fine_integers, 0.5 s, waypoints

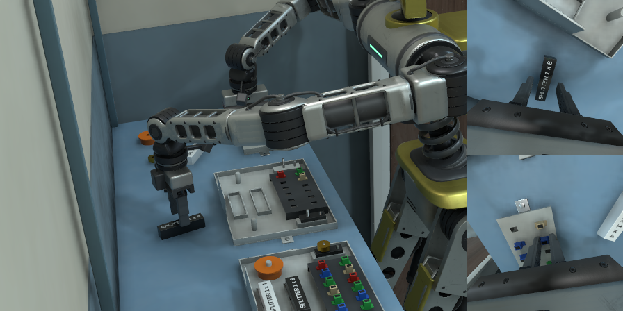R 338 -357 31, 0 0 -100, 100 0 0, 18. L 550 3 44, 0 0 -100, -23 97 0, 46. Base. Camera 579 1427 897, -10 -88 -46, -98 16 -10
33804,-35750,3096,-22192,-22220,26,1769,54992,315,4375,3716,-31193,47,4598,0,0,0

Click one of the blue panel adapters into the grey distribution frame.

33803,-35749,2896,-22206,-22221,23,768,54993,307,4361,3714,-31191,46,4598,-7,-1,1
